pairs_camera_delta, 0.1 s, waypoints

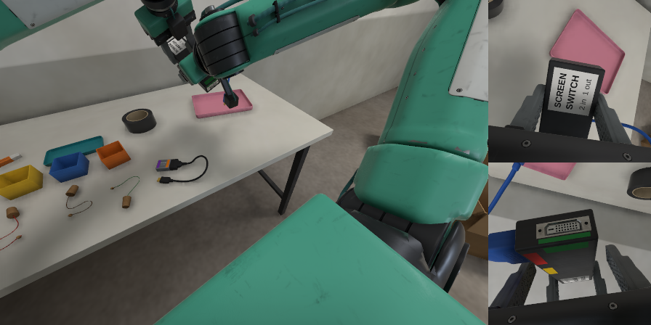R -123 -252 439, -44 -34 83, -73 67 -11, 84. L -169 -302 455, -5 13 99, 73 -67 12, 55. Camera 421, 0 -68 -73

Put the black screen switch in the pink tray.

R: position x=+0 y=+0 z=+0 rotation rx=-0.2 ry=+0.3 rz=-0.6 grip=-40 | L: position x=+1 y=+0 z=+1 rotation rx=-0.2 ry=+0.2 rz=+0.0 grip=-10
